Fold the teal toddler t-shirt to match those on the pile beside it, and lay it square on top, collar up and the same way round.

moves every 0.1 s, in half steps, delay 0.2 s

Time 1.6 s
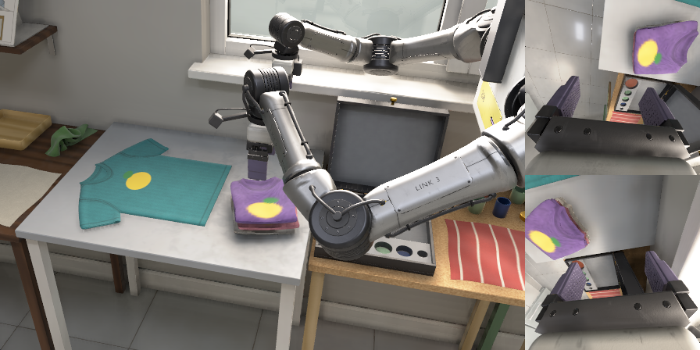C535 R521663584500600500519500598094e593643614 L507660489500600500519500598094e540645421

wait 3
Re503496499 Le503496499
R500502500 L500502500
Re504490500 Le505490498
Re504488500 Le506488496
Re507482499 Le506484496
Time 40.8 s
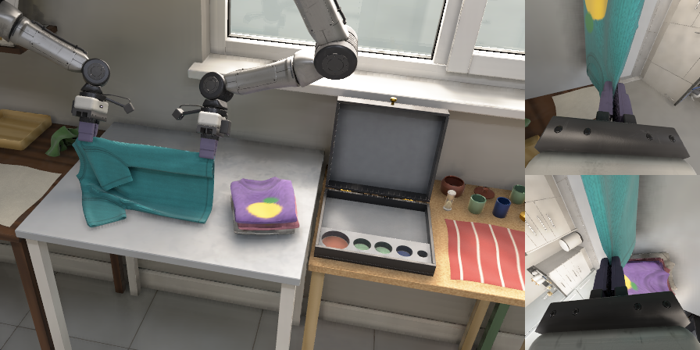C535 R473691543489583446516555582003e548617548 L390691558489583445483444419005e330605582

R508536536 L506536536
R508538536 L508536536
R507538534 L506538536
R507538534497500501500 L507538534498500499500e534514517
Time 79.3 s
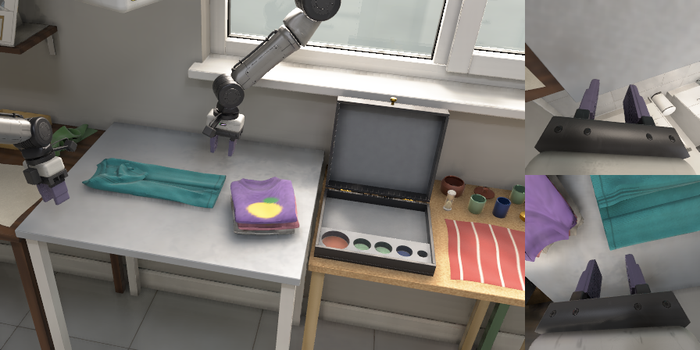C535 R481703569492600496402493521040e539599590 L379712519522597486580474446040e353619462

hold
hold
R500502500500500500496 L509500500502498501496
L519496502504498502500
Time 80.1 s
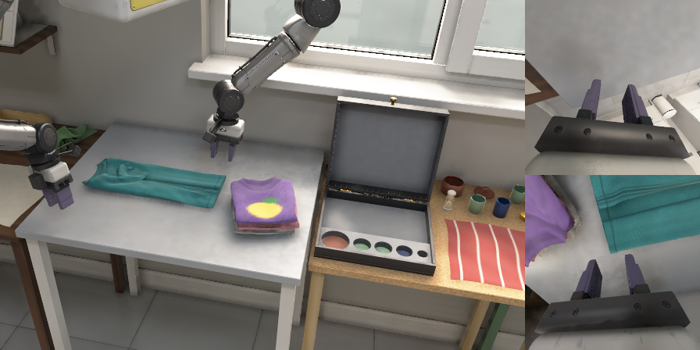C535 R481706569492600496402493521039e540602590 L381715519521597488581476447036e355623461

R499504502500498500500 L575490508511492509500
R501504503 L582490508511490509500
R501504503 L585490512511488509500
R499506502 L586490513511488509500
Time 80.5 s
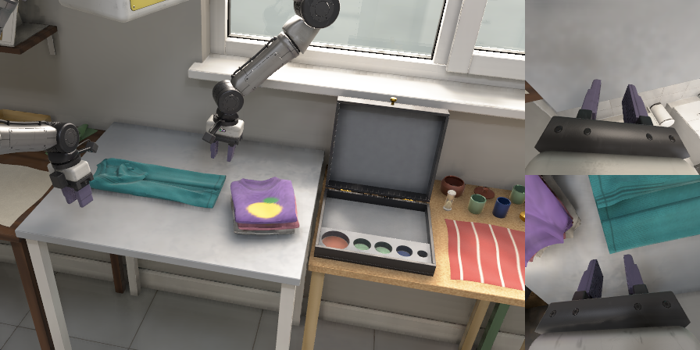C535 R481706570492600496402493520036e539603591 L395713520516599495586484451036e361626458

R499506502 L584494514511490509500
R497506501 L581494515513490510500
R500506500500498500500 L581496515513488510500
R500506500 L583496515511488509500
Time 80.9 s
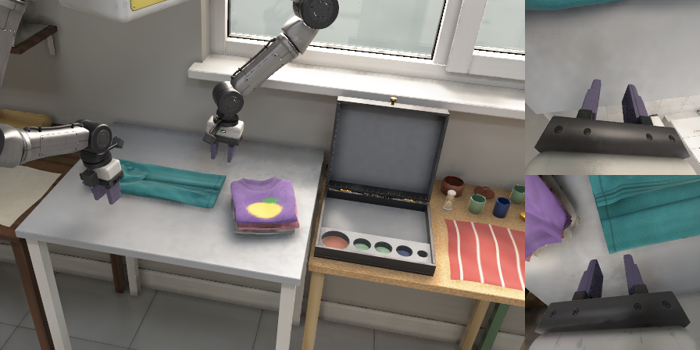C535 R481707570492600496402493520036e539604591 L413711523509600504590493457036e373631456

R499506502 L580500517507490508500
R497508501 L582500517504492506500e563518522
R497508501 L582502517500492504500
R497508501 L583502520497492501500
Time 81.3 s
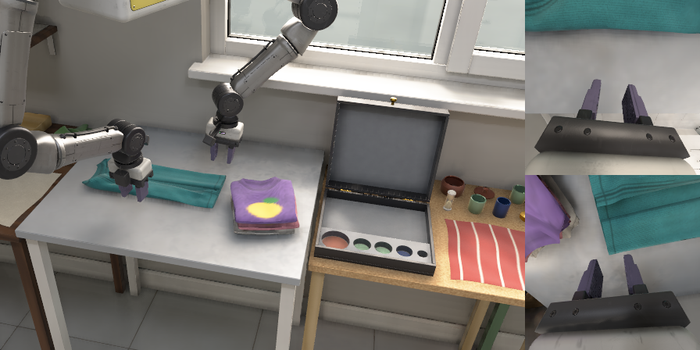C535 R480709570492600496402493519036e538604591 L429710526502599512593503464036e388635457

R499508502 L582504522497490501500
R500510500 L582506524497490501500
R498510499 L578506522497492503500
R498512499 L575508523497492503500
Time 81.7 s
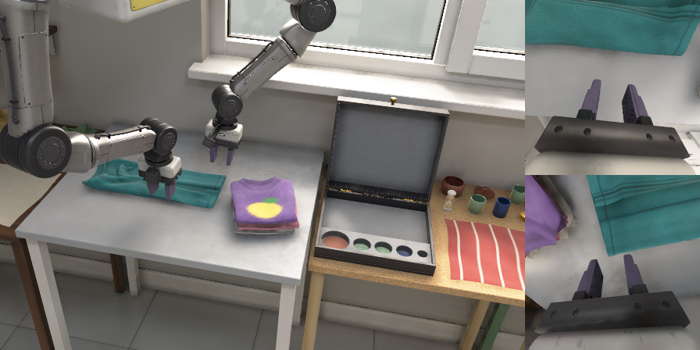C535 R480710571492600496402493519036e537606591 L444711530500599511595504469036e401638463

R497514501 L568508524497492501500
R497516501 L562510524497492501500
R497518501 L552516521497494501500
R498520499 L543522517497494501500
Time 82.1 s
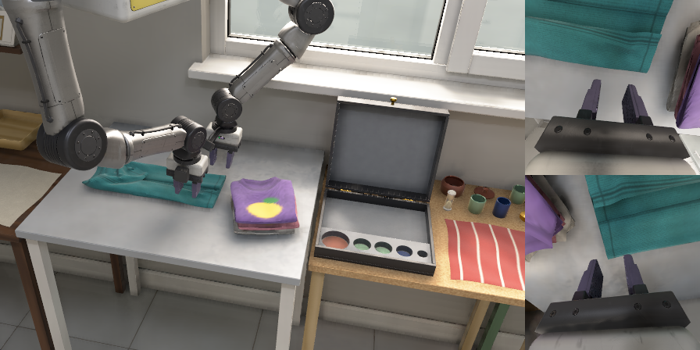C535 R480713570492600496402493519036e536607591 L460712535497600509597505475036e416638471

R499520497 L533522515
R497520497 L526522512
R496516498 L517518510500498500500
R498512499 L511512505
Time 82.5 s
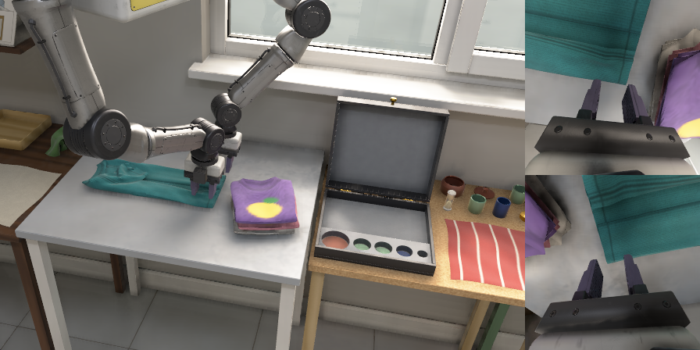C535 R479717570492600496402493519036e534609590 L471717539496600506598505480036e425637479

L505506502
L502502501
hold
hold
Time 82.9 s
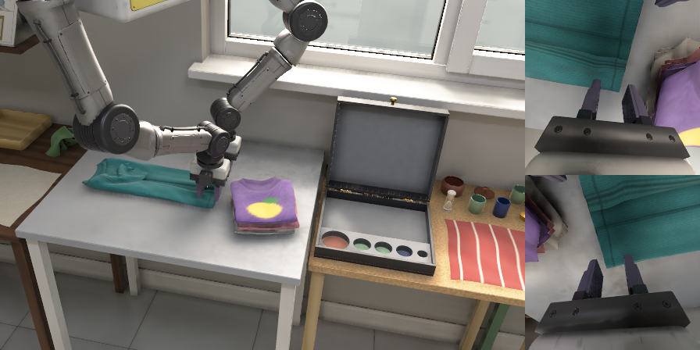C535 R479720570492600496402493519036e532611589 L473719541496600506598506481036e428637482

R500504500 L500504500
R500508500 L500508500
R500512500 L500512500e497500512
R500516500 L498516499
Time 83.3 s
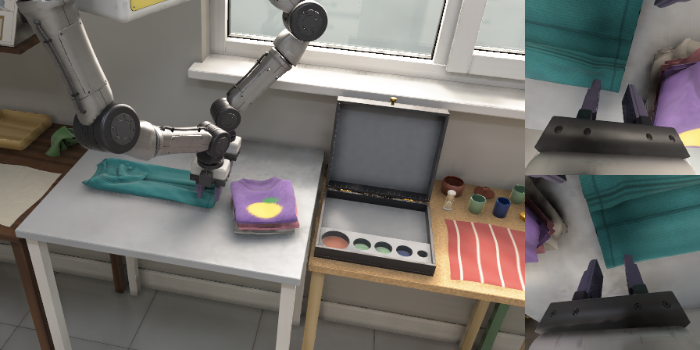C535 R479720570492600496402493519036e532611589 L474720541496600506598505481036e428636482

R500520500 L497520501
R500520500 L499522502498498499500
R502520501 L501520503
R500518500 L500518500
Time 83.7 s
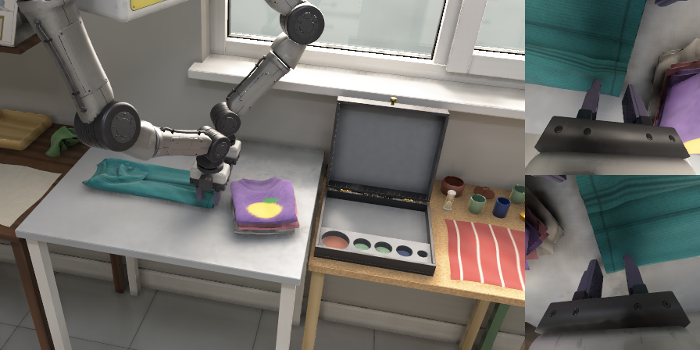C535 R479723570492600496402493519036e531613589 L473724541496600506598505481036e428636485

R498514499 L498514499
R500510500 L498510499
hold
hold
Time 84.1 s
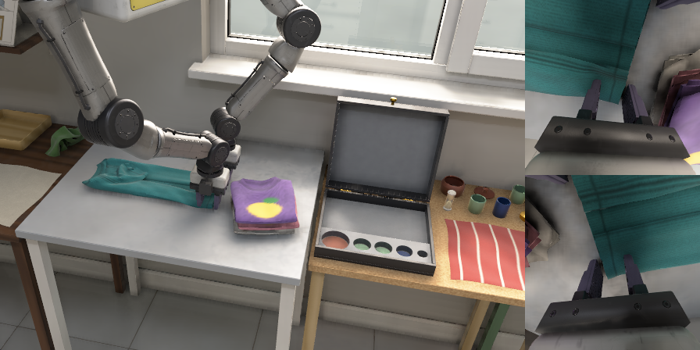C535 R479727570492600496402493519036e528615588 L473727541496600506598505481036e429636487

R499504502500500500495 L497504501500500500495
R497504501500500500490 L497504501500500500490
L496504500
R495504502500500500485 L496504500501500498484
R497504503 L493504501
R499504502500500500493 L496504500501500498490
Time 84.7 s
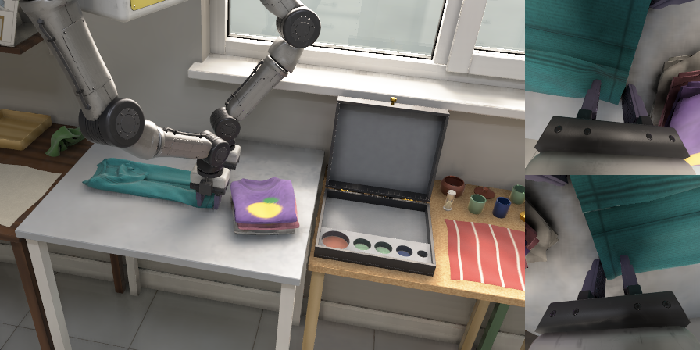C535 R478727570492600496402493519022e528615588 L473727541496600506598505482034e429636488

R497504501 L498504499500500500493
R500504500501500498496 L496504498498502499490
R499506502
R499506502500500500496 L497506497500500500496
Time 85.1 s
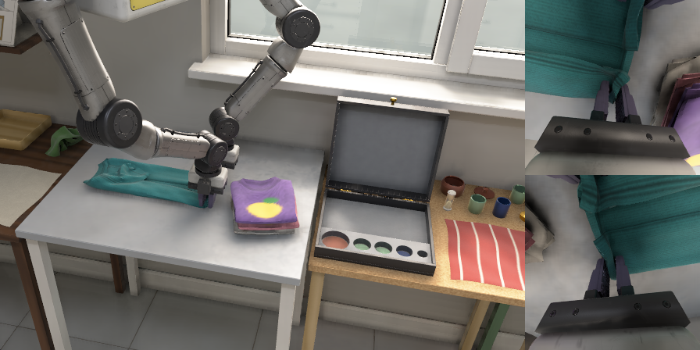C535 R478727570491600496402492519011e528615588 L472727542496600506598505482011e429636487

R497506501 L496506498
R497506501 L497506497
L495506498
R495506502 L495506498
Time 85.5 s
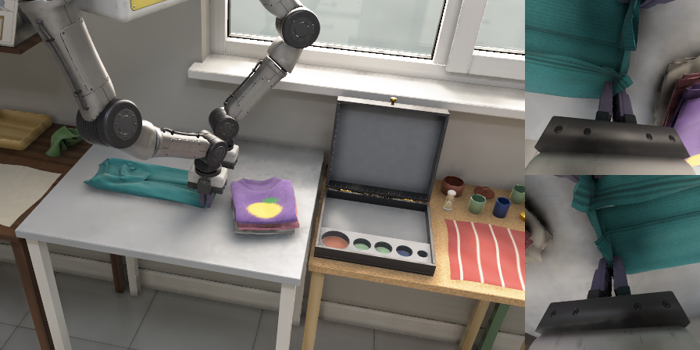C535 R477727570491600496402492519008e528615588 L472727542496600506598505481006e428636487

hold
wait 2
R497500503 L495502498
R495496502 L493496497
R495488502 L493488497499500502500
